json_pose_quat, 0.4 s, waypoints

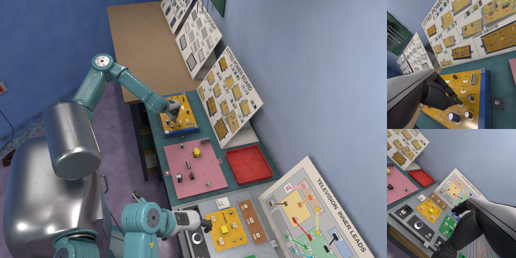R 402 -254 1120, 0 0 -100, 100 0 0, 96, tips 15 -12 123, 21 106 124, 4 106 125. L 515 356 916, 4 3 -100, -70 -71 -5, 0, tips 14 -43 124, 17 -53 126, 6 -43 65. Base. Camera 318 -536 1916, 20 61 -76, 96 -28 3
{"right": {"position": [0.402, -0.254, 1.120], "rotation": [0.000, 0.707, 0.707, 0.001], "gripper": 0.096, "thumb": [0.015, -0.012, 0.123], "index": [0.021, 0.106, 0.124], "middle": [0.004, 0.106, 0.125]}, "left": {"position": [0.515, 0.356, 0.916], "rotation": [0.022, -0.924, 0.381, -0.014], "gripper": 0.000, "thumb": [0.014, -0.043, 0.124], "index": [0.017, -0.053, 0.126], "middle": [0.006, -0.043, 0.065]}, "base": [0.000, 0.000, 0.000]}

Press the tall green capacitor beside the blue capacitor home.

{"right": {"position": [0.404, -0.252, 1.120], "rotation": [0.000, 0.707, 0.707, 0.000]}, "left": {"position": [0.514, 0.357, 0.917], "rotation": [0.021, -0.927, 0.374, -0.009], "thumb": [0.016, -0.052, 0.121], "index": [0.018, -0.042, 0.121], "middle": [0.006, -0.044, 0.063]}}
